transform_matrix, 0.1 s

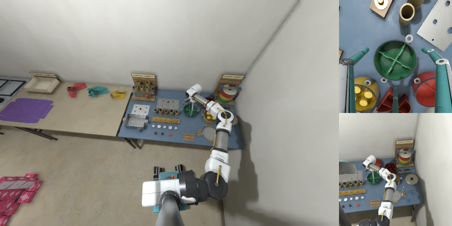R 714 -284 80, 0 1 -100, 99 -15 0, 174, tips 0 -94 199, 81 47 200, -81 46 200. Base. Head -4 59. Camera 62 -13 1103, 51 -3 -86, -7 -100 0
matrix: 0.152 0.988 -0.003 0.714 0.988 -0.152 0.006 -0.284 0.006 -0.004 -1.000 0.080; gripper: 0.174; thumb: 0.000 -0.094 0.199; index: 0.081 0.047 0.200; middle: -0.081 0.046 0.200
base: 0.000 0.000 0.000
head: -0.070 1.029

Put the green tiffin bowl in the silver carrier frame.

matrix: 0.152 0.988 -0.003 0.714 0.988 -0.152 0.006 -0.284 0.006 -0.004 -1.000 0.073
